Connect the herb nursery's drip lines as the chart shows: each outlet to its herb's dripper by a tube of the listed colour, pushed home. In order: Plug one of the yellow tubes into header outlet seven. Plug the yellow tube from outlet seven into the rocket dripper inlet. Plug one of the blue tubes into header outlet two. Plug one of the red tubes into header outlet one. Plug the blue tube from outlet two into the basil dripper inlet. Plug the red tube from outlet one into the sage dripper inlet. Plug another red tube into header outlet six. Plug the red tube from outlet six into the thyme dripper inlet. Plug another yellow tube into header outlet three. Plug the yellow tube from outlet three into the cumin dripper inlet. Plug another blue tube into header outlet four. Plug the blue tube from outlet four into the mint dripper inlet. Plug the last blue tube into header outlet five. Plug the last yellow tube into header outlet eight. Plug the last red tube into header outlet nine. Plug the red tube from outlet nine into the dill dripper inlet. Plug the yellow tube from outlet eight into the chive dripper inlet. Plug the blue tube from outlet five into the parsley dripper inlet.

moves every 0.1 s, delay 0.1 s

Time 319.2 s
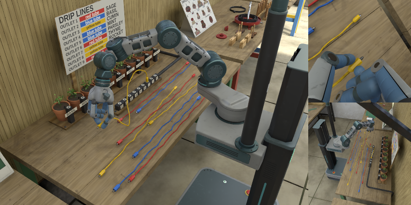C535 R439689493486591462408503540004t500475660i482500623m500498646r522500594e512612539

R509479553509493502500e517494520
R510481553510493502500e519494518
R511484554510492503500e519493517
R512486554510492502500e520493516
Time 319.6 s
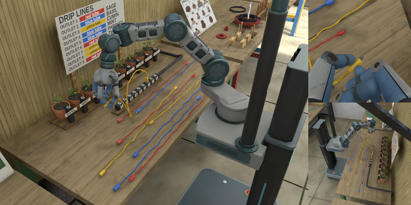C535 R443680515486595473405494530004t500475660i482500623m500498647r522500594e519608547

R513489555511492502500e521495514
R514492555511492503500e523496513
R515494554511492503500e525498512
R516495554511492503500
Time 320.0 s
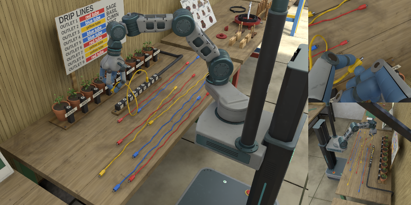C535 R448675538484598485402487517004t500477659i482500623m500499648r522500594e529605554

R517497554511492503500
R518498554512491503500
R519498554512491503500
R520498553512491503500
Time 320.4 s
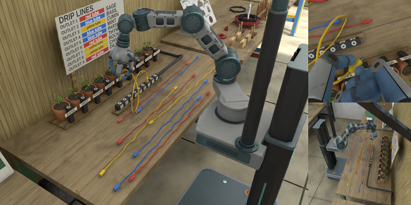C535 R455673561481598498402481502004t500477659i482500623m500500648r522500594e539604558

R522499553513491503500
R523500553513491504500
R524501552513491504500
R525500551513491504500e528497506
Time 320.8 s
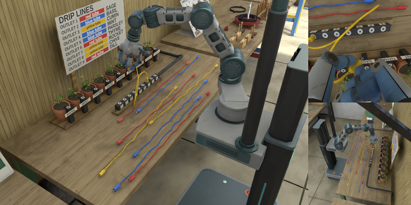C535 R464673584475596511404477485004t500477659i482500623m500500648r522500594e550601561

R527500550514490504500
R530500549515490504500
R531500548515489504500
R533500547515489504500
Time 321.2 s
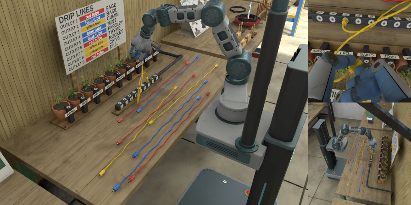C535 R475673606467591525409476467004t500477659i482500623m500500648r522500594e562599564

R536501545515488505500
R539501543516487505500
R542501540518486505500
R544502536519486506500
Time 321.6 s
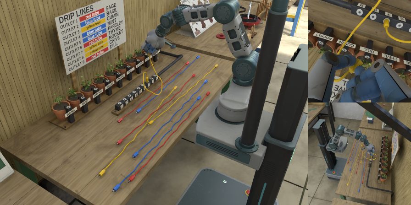C535 R489673626455581537418480446004t500478659i482500623m500500648r522500594e576597565

R548502531520484507500e542501497
R551502526521483507500e543503497
R552501520522482507500e540505500
R544501516521483507500
